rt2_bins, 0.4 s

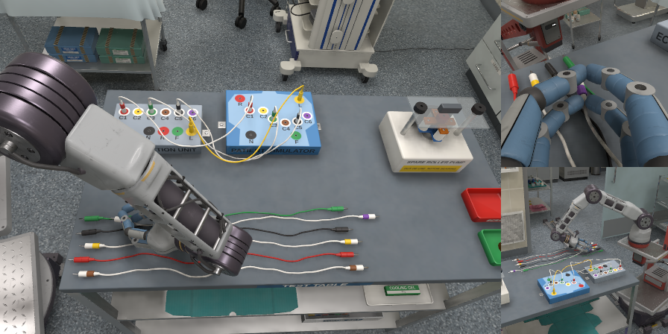R 626 -194 48, -65 66 -37, 71 70 0, 0, tips 18 -3 147, 18 8 148, -18 8 147, -18 -9 147. Base. Camera 705 -570 767, 25 49 -84, 93 -35 8

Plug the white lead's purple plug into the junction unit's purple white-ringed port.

0 128 128 133 128 128 128 255 128 128 128 128 128 128 128 128 128 128 128 128 128 128 128
